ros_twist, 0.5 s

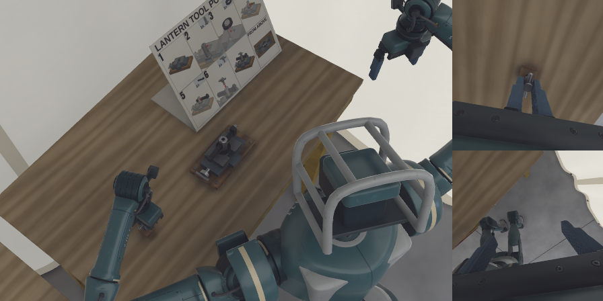R 333 -333 1143, 0 0 -100, 0 -100 0, 110. L 301 374 917, 0 0 -100, -88 -48 0, 15. Base. Camera -229 393 2096, 46 -22 -86, -42 -91 0

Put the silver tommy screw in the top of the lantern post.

right_twist: {linear: {x: 0.000, y: 0.000, z: 0.000}, angular: {x: 0.00, y: 0.00, z: 0.00}}
right_gripper: {position: 0.110}
left_twist: {linear: {x: 0.077, y: -0.176, z: 0.102}, angular: {x: 0.00, y: 0.00, z: 0.00}}
left_gripper: {position: 0.009}
cmd_vel: {linear: {x: 0.000, y: 0.000}, angular: {z: 0.000}}
